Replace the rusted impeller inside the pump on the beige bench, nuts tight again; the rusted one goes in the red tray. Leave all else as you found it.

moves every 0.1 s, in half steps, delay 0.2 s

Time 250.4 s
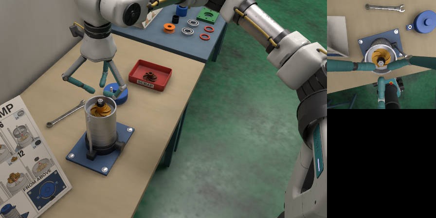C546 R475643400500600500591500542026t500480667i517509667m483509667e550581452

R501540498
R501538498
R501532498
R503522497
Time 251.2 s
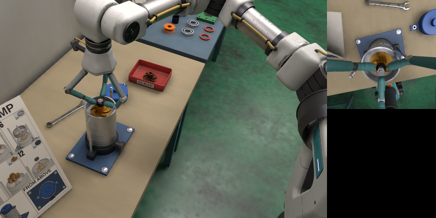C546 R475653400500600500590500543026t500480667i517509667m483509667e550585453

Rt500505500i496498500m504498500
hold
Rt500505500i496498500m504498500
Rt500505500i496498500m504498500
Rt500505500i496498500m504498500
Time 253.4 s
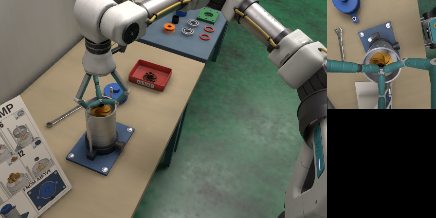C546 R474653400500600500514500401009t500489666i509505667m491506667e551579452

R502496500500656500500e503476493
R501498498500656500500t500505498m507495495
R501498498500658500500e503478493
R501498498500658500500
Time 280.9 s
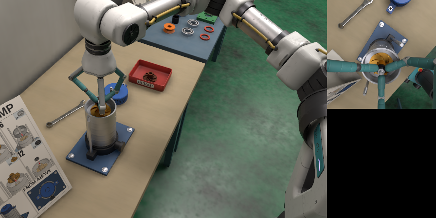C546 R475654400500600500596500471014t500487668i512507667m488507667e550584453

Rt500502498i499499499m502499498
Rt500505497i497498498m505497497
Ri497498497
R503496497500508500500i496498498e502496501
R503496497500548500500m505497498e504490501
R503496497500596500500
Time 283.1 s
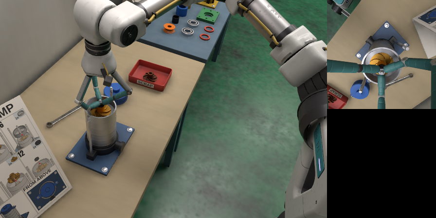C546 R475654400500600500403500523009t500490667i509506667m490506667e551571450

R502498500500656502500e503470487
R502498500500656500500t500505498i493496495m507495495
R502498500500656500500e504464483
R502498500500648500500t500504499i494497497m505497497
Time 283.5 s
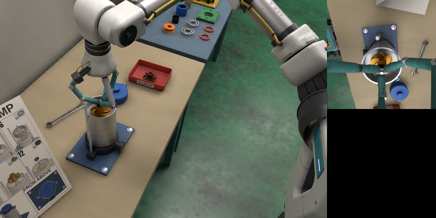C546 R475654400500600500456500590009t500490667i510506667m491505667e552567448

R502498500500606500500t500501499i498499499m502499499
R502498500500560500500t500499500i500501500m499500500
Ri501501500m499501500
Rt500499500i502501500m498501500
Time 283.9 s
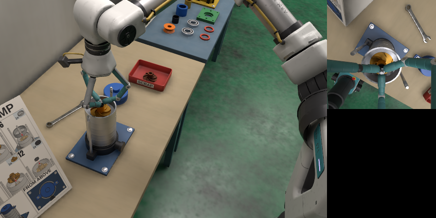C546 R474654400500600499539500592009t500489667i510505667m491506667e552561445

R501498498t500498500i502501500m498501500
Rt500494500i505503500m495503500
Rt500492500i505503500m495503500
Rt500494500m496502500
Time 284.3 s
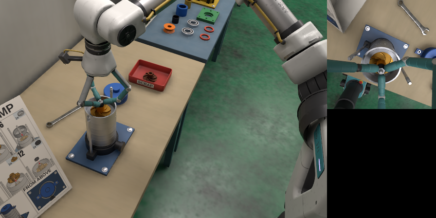C546 R475654400500600499545500589014t500487667i512506667m489507667e553560445

Rt500498500m498501500
Rt500501500
hold
hold
R501472498
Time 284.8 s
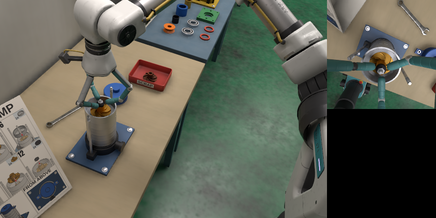C546 R475654400500600499545500590026t500481667i517509667m484510667e553560445

R501444498
R500416498t500502499i497498499m503498499
R496410501t500501500i499500500m501499500
R474428510499504502500t500502499i497499499m503498499
R448454525497506503500t500500501i500501501m499500501e484502485
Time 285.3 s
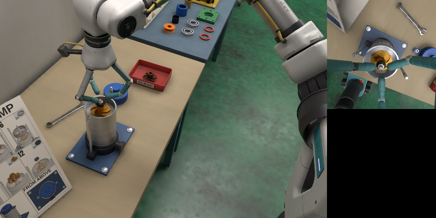C546 R474647400500600499545501590025t500481667i516509667m484509667e554558445

R414478543493510504500e464522480
R388490557489514507500m499501501e449538475
R370496568488516509500i501500500e434550466
R369500570488516509500e427554453
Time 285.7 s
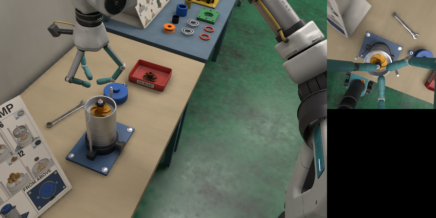C546 R467638404499600497547503588022t500482667i515509668m485508667e552557442

R383518563488514509500
R405540549490512509500
R436580534494510508500
R461614519496508507500
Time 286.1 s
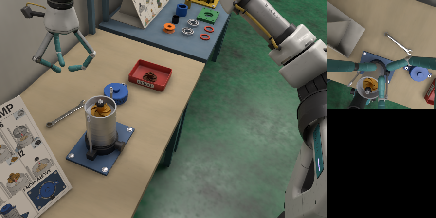C546 R445638414495599490554512583023t500482668i516509668m485509668e541565435

R480640511497508507500e485570516
R487652507496508507500e486574518
R491652506e487580513
R491644504495506505500e483580506
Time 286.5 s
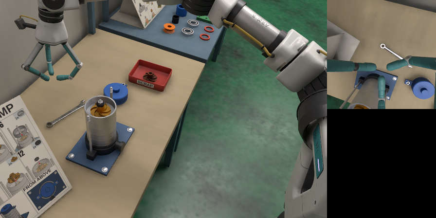C546 R436658419491599486559517579023t500482668i516509668m485509668e535579435

R493618504
R496586501
R498548499
hold
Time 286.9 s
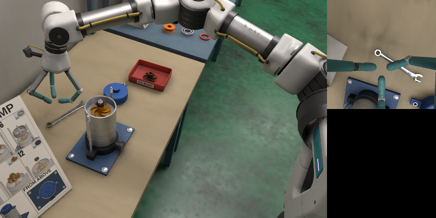C546 R434679420489598484560520577023t500482668i516509668m485509668e533588436

R501506498
hold
hold
R498516490
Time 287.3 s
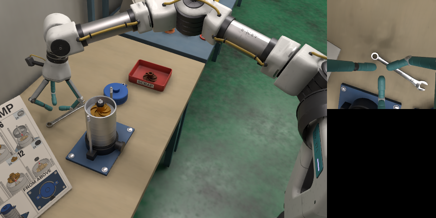C546 R433685420488598484561521577023t500482668i516509668m485509668e533592436

R490534482
R484550475
R482554476
R487548478500502502500
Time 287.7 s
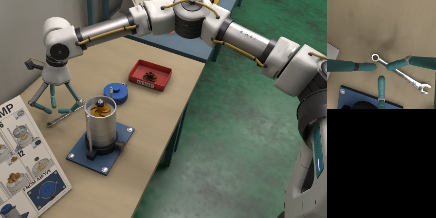C546 R432689419488598484561520577023t500482668i516509668m485509668e532593435

R494540485
R498532492
R503528495
R501518498
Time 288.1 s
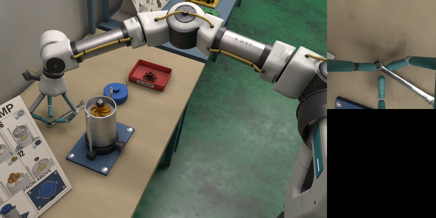C546 R430697416487598484561521576023t500482668i516509668m485509668e529599431

hold
hold
Rt500502501i497499500m503498500
Rt500504501i496497500m504497500
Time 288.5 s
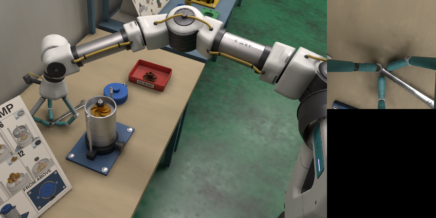C546 R430700416487598484561521576023t500483667i516509668m485509668e528602430

Ri496497500m504497500
Rt500504501i496497500m504498500
Rt500504501i496498500m501500500
Rt500501499i496498498m504498498
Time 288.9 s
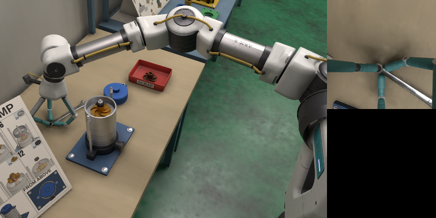C546 R430700416487598484561521576014t500487667i512506668m488506668e528602430

R503496497t500502498i495498497m505498497
R503484497m506498497e494494493
R503468497e495484495
R501456498m505499498
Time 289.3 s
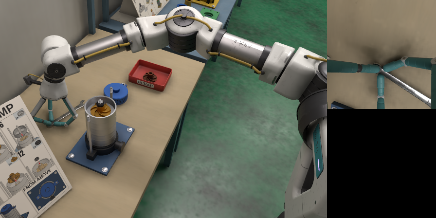C546 R430700416487598484561521576010t500489666i510504667m489505667e528602430

R501452498t500499500
R503466497
hold
R501490498
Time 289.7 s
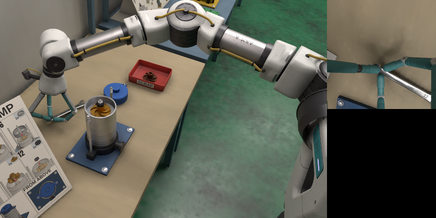C546 R430694416487598484561521576010t500490665i511504667m489504667e529598431

Ri495500497
hold
hold
R503472497
R503442497500498500500
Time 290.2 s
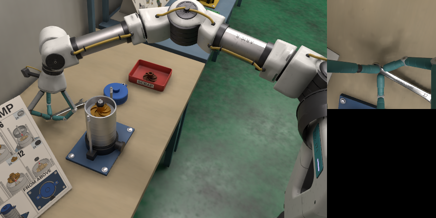C546 R430693416487598484561521576010t500490665i511504667m489504667e529597431

R503402497
R503374497e505444497
R501354498501498498500e505436486
R501344498501496498500e503434479
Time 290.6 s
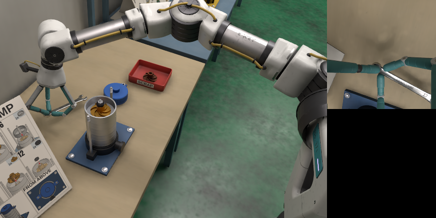C546 R430686416487598483561521577010t500490665i511504667m489504667e530593432

R503342497e500440475
R507346496500492498500e502442473
R520368497502480500500t500498502m506499497
R536400498501464498500
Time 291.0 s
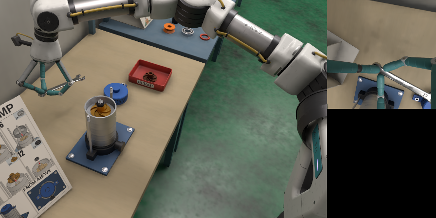C546 R430662416487598484559521578010t500490665i511504667m489504667e532582431

R558438503503442497500
R577466504503424497500
R590486505505412497500e539494552
R595494502506408499500e542496554
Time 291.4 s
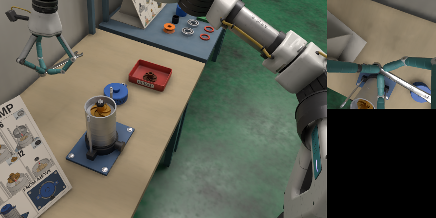C546 R436643416492598482540519589010t500489666i511504667m489504667e536573433

R597496502506406499500e543494550
R597500500506406499500
R595498502506406499500
R597494500504406501500
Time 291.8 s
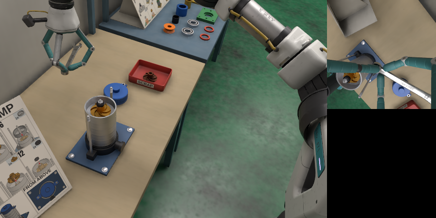C546 R452643417501599484490516598010t500489666i511504667m489504667e544572443

R598494499504406501500e553502549
R597496500504406501500e554502547
R597498502505404503500e554504547
R597498502505404503500e559508548
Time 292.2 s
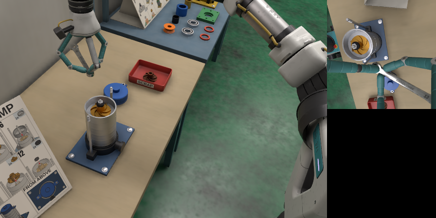C546 R466642418507599489446513583010t500489666i511504667m489504667e551572450

R599496501503406503500e561510547
R598496499503406503500e564512546
R599496501501406504500e571514547
R599498501501406504500
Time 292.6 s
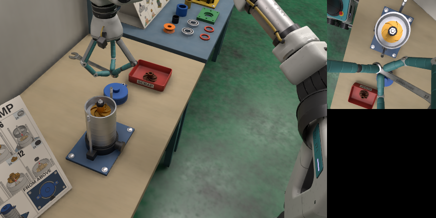C546 R482643419509600496410510543010t500489666i511504667m489504667e561572458

R597496502499408504500
R595498500499412502500
R580498500499426502500
R562504500500442502500
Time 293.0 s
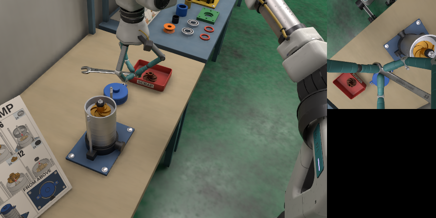C546 R498642421507600501401507491010t500489666i511504667m489504667e573574465

R536518498500464500500
R516536496500482500500e515520511
R503548495e506518507
R499548494i494500496m506499496
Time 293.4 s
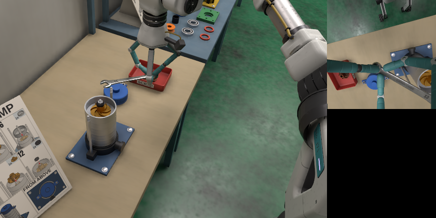C546 R509644421504600503411505455010t500489666i511504667m489504667e582579470

R501534496
hold
hold
hold
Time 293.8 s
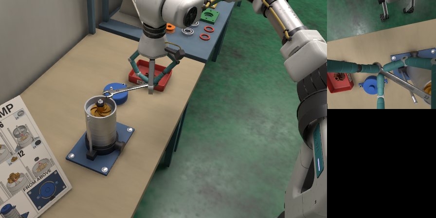C546 R509651421505600503412505453010t500489666i511504667m489504667e581580471

hold
R501500496503500495500
R503500495506500490500
R501502494506500490500
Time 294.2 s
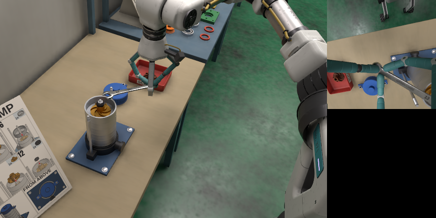C546 R509652421505600503412505454010t500489666i511504667m489504667e582581471

R496502493
R491500490
R486500485
R482498484500496500500
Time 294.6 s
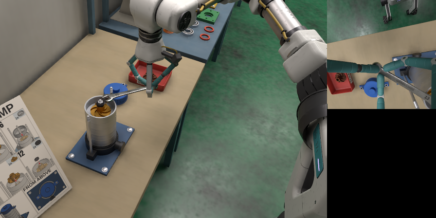C546 R509653420509599505412511454010t500489666i511504667m489504667e578580469

R482498486500494500500
R488500484500500500500
R497500480500508500500
R499500486500506502500
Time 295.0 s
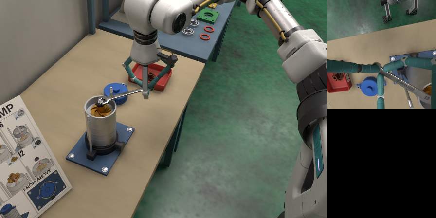C546 R506653418510599505413511452010t500489666i511505667m489504667e574580468

R499498494500502502500
hold
R500498500500498500500
hold
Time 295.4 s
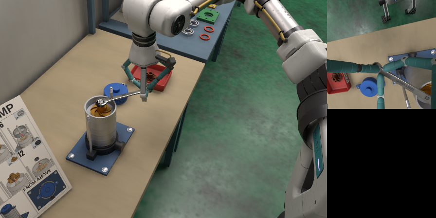C546 R506654417510599505412511455010t500489666i511504667m489504667e573579467

hold
hold
R508498482500514500500
R516498465500528500500
R520498452500538500500
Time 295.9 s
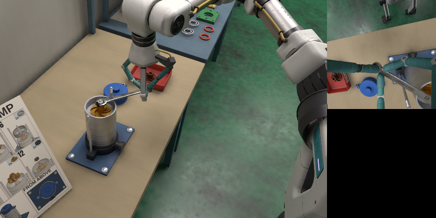C546 R506654417510599505412511454010t500489666i511505667m489504667e573580467

R519498448500542500500
R516498447498544500500e492486492
R512498446498544500500
R509496444500544500500
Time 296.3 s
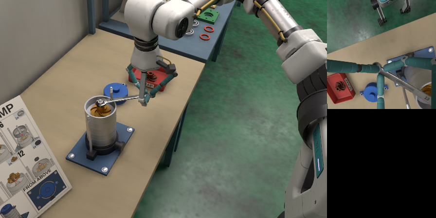C546 R509654410511599503404511474010t500489666i511504667m489504667e571578466

R506496445500544500500
R503498444500544500500
R500498447498542500500
R499498461500530502500
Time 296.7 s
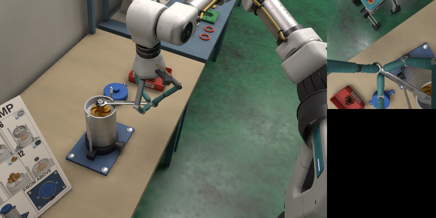C546 R510654401511599500401511498010t500489666i511504667m489504667e568575463

hold
hold
hold
hold
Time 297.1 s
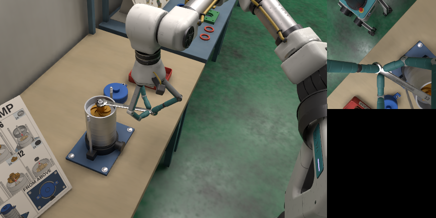C546 R510654395511599499402511514010t500489666i511505667m489504667e566574461

hold
R497496478500518500500
R492496459500534500500
R487496444500546500500
R481498439500550500500e469484474
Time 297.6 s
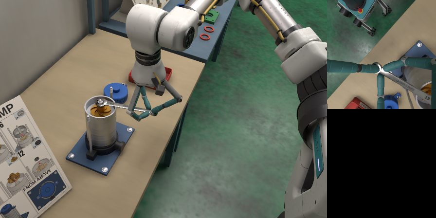C546 R510654395511599498402511517010t500489666i511504667m489504667e565574461

R477498440500552500500e466484471
R474498442500552502500e468480469
R469496446500552502500
R468496450500548502500
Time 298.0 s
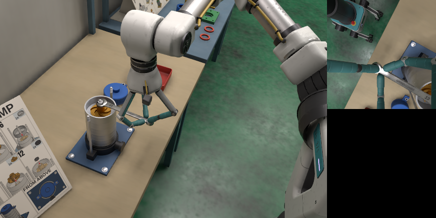C546 R507654385511599496410511543010t500489666i511504667m489504667e559571456

R475496463498534500500
hold
R496498491500508500500
R501498498500502502500
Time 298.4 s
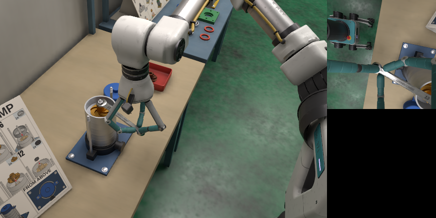C546 R501654377509599493426511566010t500489666i511504667m489504667e554569451

R501498498
hold
hold
R486496485500516500500
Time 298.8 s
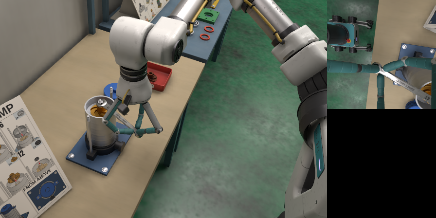C546 R501654376508599493427511567010t500489666i511504667m489504667e554569451

R472496470500534500500
R458498461500546500500
R453498460502550500500
R450498464500552500500
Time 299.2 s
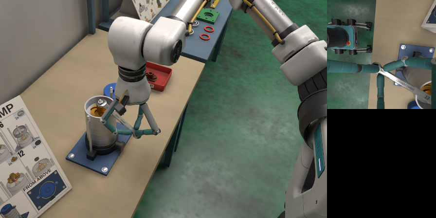C546 R499654375508599492432511572010t500489666i511504667m489504667e552568449

R447496467500552502500e473488465
R444498472500552502500e473488463
R445496476500548502500
R461498484500536500500
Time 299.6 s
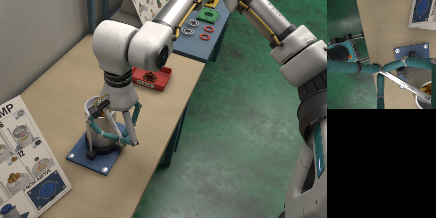C546 R490654368505599490459511591010t500489666i511504667m489504667e546566442

hold
hold
hold
hold
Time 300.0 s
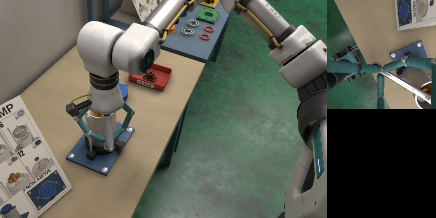C546 R483654366503599489477511597010t500489666i511504667m489504667e544565439

R485498495500514502500
R467498491500528502500
R453498493500538500500
R451498493502540500500
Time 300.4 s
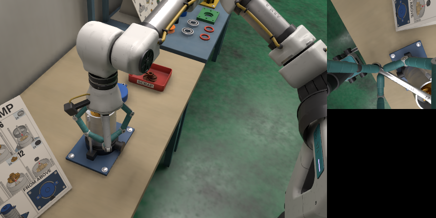C546 R482654365502599489481511598010t500489666i511504667m489504667e544565439

R466498496502530500500
hold
hold
R500496498
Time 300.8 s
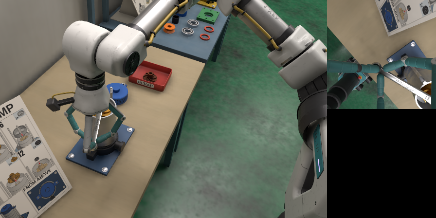C546 R475654365500599489501511599010t500489666i511504667m489504667e540565434

hold
hold
R512496499500490500500
R522496499500482500500
R524496496500484500500
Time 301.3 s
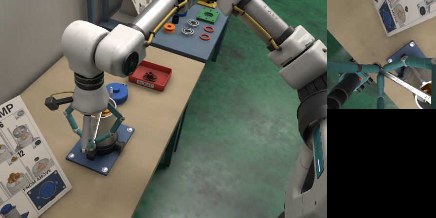C546 R474654365500599489502511599010t500489666i511504667m489504667e540565434

R517496492500490500500
R507496488500498500500
R502498483500502500500
R501496479e492494485
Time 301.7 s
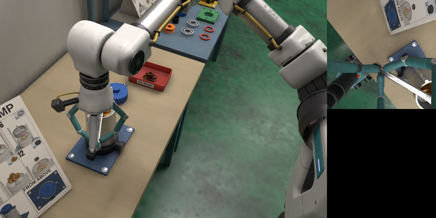C546 R477654364501599489494511599010t500489666i511505667m489504667e542565436

R505494476502504500500
R506488474502502500500
R508484473
R508486480
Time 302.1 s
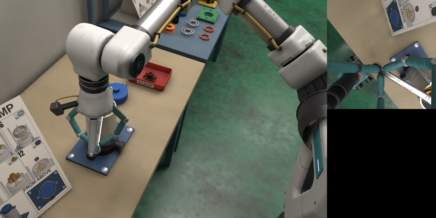C546 R478653361501599489496511599010t500489666i511505667m489504667e540564433

hold
hold
R501496496
hold
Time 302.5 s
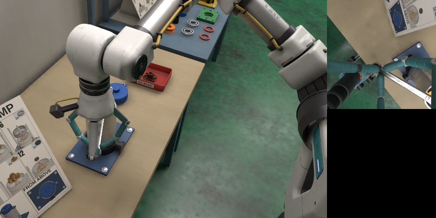C546 R479652359501599489496511599010t500489666i511505667m489504667e540563432

hold
R501498498i494499497m505500497
hold
R508498500498496500500
R515498503498490500500
R528496506498482500500
R541496509498472500500
